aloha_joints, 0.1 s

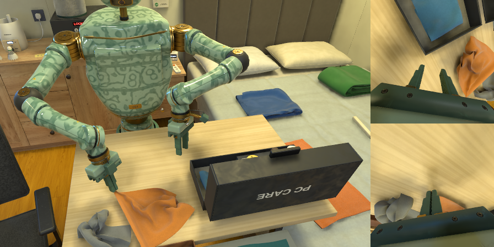R joints 84 28 -88 80 -128 79 -13, 596 -114 41, 19 18 -96, -70 71 0, 2. L joints 99 36 -97 102 -131 94 -89, 530 147 116, 17 -1 -98, 76 -64 14, 39. Torso joints 272. Base. Camera 1301 -11 811, -79 17 -59, 21 98 0
[1.723, 0.622, -1.689, 1.789, -2.279, 1.643, -1.560, 0.36, 1.465, 0.487, -1.537, 1.400, -2.242, 1.378, -0.232, 0.02, 0.272, 0.000, 0.000, 0.000]

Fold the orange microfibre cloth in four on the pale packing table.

[1.723, 0.622, -1.689, 1.791, -2.280, 1.644, -1.558, 0.36, 1.469, 0.487, -1.537, 1.399, -2.239, 1.383, -0.235, 0.00, 0.272, 0.000, 0.000, 0.000]
